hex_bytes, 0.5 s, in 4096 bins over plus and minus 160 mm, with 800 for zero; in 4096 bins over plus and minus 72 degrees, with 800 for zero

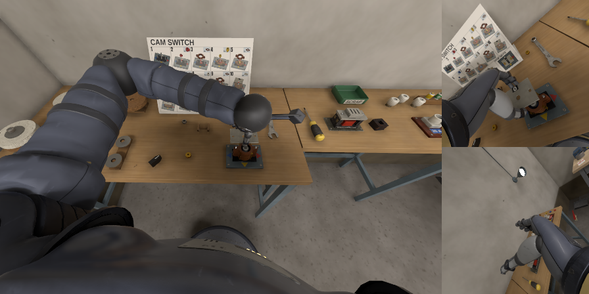R 504 66 121, -20 4 98, 98 0 20, 96, tips 15 -12 123, 21 106 124, 4 106 125, -13 107 122, -28 104 102. L 77 409 327, 0 100 0, -1 0 -100, 58, tips 15 -9 125, 24 -82 126, 6 -82 126, -10 -42 56, -22 -42 51. Head 14 56. Camera 1393, 0 83 56, 100 0 0

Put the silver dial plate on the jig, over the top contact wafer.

80080080080080080000080080080080080080080080080080080080080080080088988190F8008008008CD800800800800800800800800800800800800800800800800800
